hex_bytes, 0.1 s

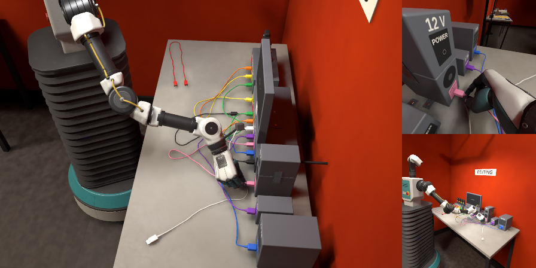R 143 1054 750, 56 83 -3, -6 0 -100, 0, tips 16 39 123, 17 55 124, 6 44 70, -10 40 62, -21 39 55. Base. Camera 1089, 0 73 68, 100 0 0

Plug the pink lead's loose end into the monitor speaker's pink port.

80B7FF8047F281A81EFFF8008008008008008008008017EB8017FF7EB8028017EE800800800
